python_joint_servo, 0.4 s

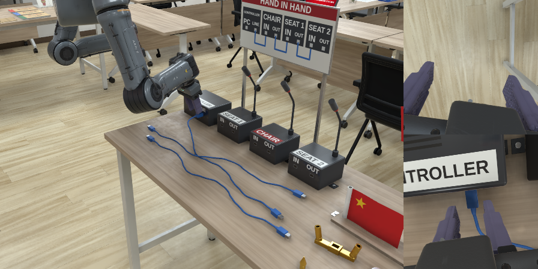R joints 8 21 -45 106 -44 -73 74, 376 -47 76, 32 12 -94, 33 -95 -1, 34. L joints -26 -9 12 127 63 -90 -77, 249 350 105, 18 0 -98, 0 -100 0, 94. Torso joints 542. Camera -133 -1447 740, 32 83 -46, 93 -36 0
right.servo_j([0.134, 0.373, -0.777, 1.847, -0.768, -1.280, 1.288])
right.gripper.move(0.034)
left.servo_j([-0.453, -0.149, 0.210, 2.219, 1.094, -1.579, -1.352])
left.gripper.move(0.094)
torso.move(0.542)

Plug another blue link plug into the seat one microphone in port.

right.servo_j([0.026, 0.356, -0.620, 1.972, -1.115, -1.243, 1.189])
left.servo_j([-0.453, -0.149, 0.207, 2.219, 1.094, -1.578, -1.350])
